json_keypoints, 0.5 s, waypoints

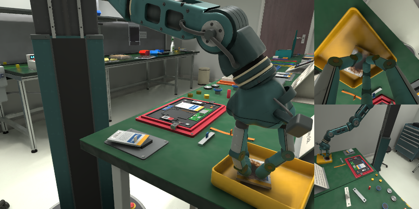R 494 319 831, 0 -1 -100, -69 -73 1, 7, tips 0 -20 153, 6 4 152, -7 4 152. Base. Camera 753 66 1054, -91 28 -31, 30 95 0
{"arm": {"points": [493.7, 319.3, 951.1, 502.8, 328.3, 831.1, 484.4, 308.9, 831.2], "thumb": [0.0, -19.8, 152.7], "index": [6.2, 3.6, 151.6], "middle": [-6.9, 4.0, 151.7]}, "base": [0.0, 0.0, 0.000]}

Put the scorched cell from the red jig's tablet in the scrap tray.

{"arm": {"points": [493.7, 319.3, 946.8, 505.5, 331.3, 826.8, 482.0, 306.5, 826.9], "thumb": [0.0, -20.0, 152.8], "index": [-11.2, -7.1, 139.0], "middle": [11.0, -6.9, 138.8]}, "base": [0.2, 0.0, 0.000]}
